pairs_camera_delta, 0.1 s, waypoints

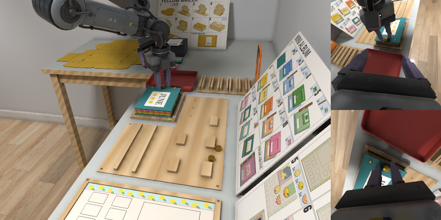R -9 -97 964, 6 85 52, 91 -26 31, 28. L -40 -211 1045, 26 88 -41, -89 38 25, 94. Base. Camera 463, -5 -86 -52

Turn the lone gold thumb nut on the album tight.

R: position x=-2 y=+0 z=+0 rotation rx=-1.6 ry=-21.4 rz=-12.5 | L: position x=+0 y=+0 z=+0 rotation rx=+0.7 ry=+0.3 rz=-0.3 | base forward=+0 left=+0 turn_left=+0.0
